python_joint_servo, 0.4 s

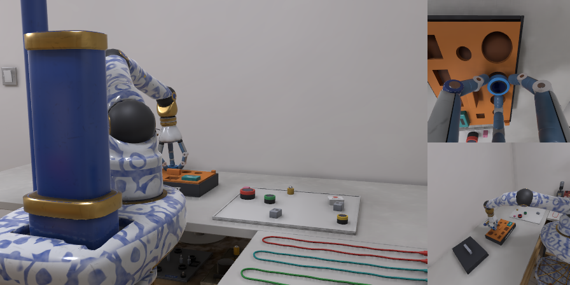R joints -43 62 -50 72 43 64 25, 623 152 70, 5 -7 -100, 84 -53 7, 40, tips 0 -28 147, 24 14 146, -25 14 147. Torso joints 527. Base. Camera -862 -522 401, 93 32 -15, 33 -94 -1
arm.servo_j([-0.753, 1.080, -0.870, 1.254, 0.758, 1.111, 0.432])
arm.gripper.move(0.040)
arm.move_thumb(0.000, -0.028, 0.147)
arm.move_index(0.024, 0.014, 0.146)
arm.move_middle(-0.025, 0.014, 0.147)
torso.move(0.527)
base.move(0.000, 0.000, 0.000)

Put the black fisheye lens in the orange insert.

arm.gripper.move(0.048)
arm.move_thumb(0.000, -0.032, 0.147)
arm.move_index(0.027, 0.016, 0.146)
arm.move_middle(-0.027, 0.016, 0.147)
